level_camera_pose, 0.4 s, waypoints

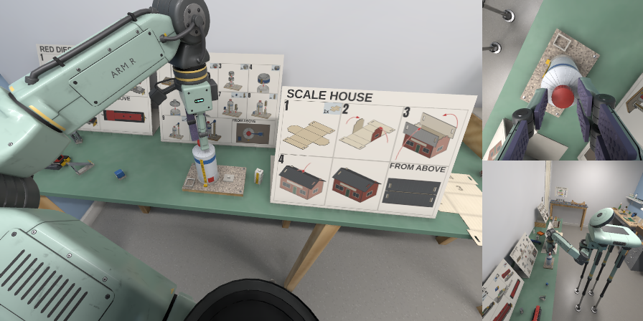R -98 306 389, -1 100 0, -40 0 92, 34. Base. Head 7 45. Camera 466, 0 70 71, 100 0 0
R475576347499600500460500592034 B500500500 E500500

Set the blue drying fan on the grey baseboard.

R475573347500600500460500592035
